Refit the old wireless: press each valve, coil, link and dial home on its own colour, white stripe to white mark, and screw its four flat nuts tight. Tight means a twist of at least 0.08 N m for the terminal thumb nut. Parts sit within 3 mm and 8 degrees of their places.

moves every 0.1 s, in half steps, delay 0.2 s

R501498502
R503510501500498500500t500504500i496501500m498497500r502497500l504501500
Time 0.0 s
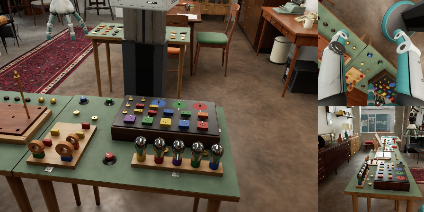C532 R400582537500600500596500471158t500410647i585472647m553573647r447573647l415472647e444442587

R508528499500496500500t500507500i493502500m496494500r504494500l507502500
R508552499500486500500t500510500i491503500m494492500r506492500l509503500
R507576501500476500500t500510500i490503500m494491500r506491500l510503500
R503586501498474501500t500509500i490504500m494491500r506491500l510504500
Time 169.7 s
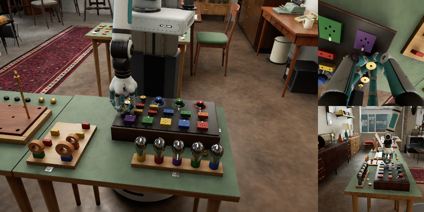C532 R474636460500600500429500570019t500483646i513489645m515509646r497517645l482502645e480479498

Ri485521487m474491486r500475487l527488486
Rt500513493i486517489m479491488r502479489l523493488
R499496503500504500500t500505498i494505497m493496497r501492497l509499497
Rt500499500i500499500m500500499r500501500l500503500
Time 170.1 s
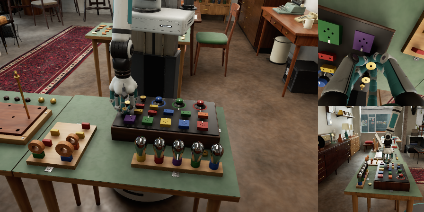C532 R474636460500600500429500571019t500483646i513489646m515509646r496518645l483497646e480479498

Ri501500500m500501500l499503500
R497496503500500500500r499500500l499501499
R497484503t500499500i501501500m499501500
R499468503t500498499i502500499m500502499r497501499l498500498
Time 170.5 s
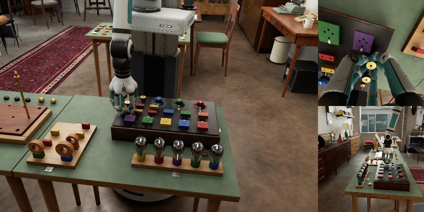C532 R474636460500600500430500571023t500481646i514488646m517510646r496520645l481500647e480479498

R499448503t500493499i508500499m503508499r493504499l494497499
R500434504t500493500i510501500m502510500r491504501l493494500
R494424501i509502501m500509501r492502502l495494501
R486420497i506503501m499506501r494501502l498495501
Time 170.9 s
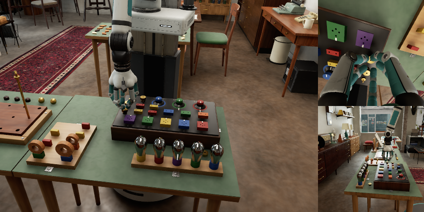C532 R474626461500600500430500571031t500476645i520488645m518515645r491522645l477497645e481471505

R472430497t500499501
R462446493m499502501l500498501
R461462491r499500500
R466472493
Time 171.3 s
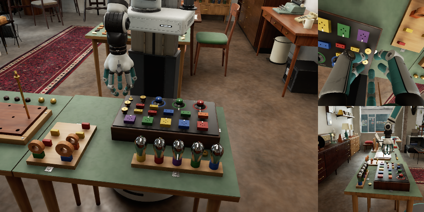C532 R469611459500600500430500571038t500473647i525491646m516521646r485522647l475493646e480463514

R479484496
Rr499500500
R499498503
hold
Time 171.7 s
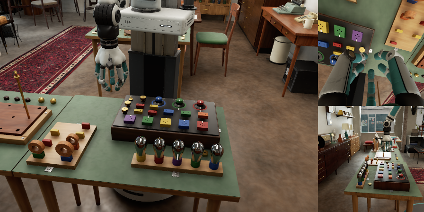C532 R464608458500600500430500571038t500473647i526491646m516522647r484522646l474492647e478462516

Rl499500500
Rt500492502i511497504m504506502r496506502l489496504
Rt500473506i534490507m516522506r484522506l464488506
Rt500455504i569478495m528538503r472539504l440480499
Rt500447498i573476483m531542498r470541499l426476481
Ri556482477m524533494r476533494l449484482
